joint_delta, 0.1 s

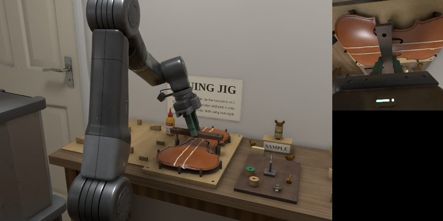R joints -13 24 93 -21 68 -74, 509 -32 95, 3 -34 -94, 99 11 0, 27. Torso joints 302. Base. Camera -416 -460 507, 82 48 -31, 50 -86 -1

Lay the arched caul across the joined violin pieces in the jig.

R502507491500501498490
